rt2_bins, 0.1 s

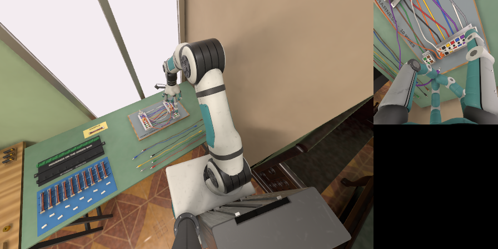R 625 76 139, -9 5 -100, 31 -95 -7, 2, tips 0 -9 133, 90 -30 145, 5 5 130, -7 8 134, -90 -29 145. Base. Camera 9 167 832, 50 -16 -85, -29 -96 0

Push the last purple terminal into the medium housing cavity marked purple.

0 146 133 127 126 126 128 255 128 128 128 128 128 128 128 128 128 128 128 128 128 128 128 128 128 128
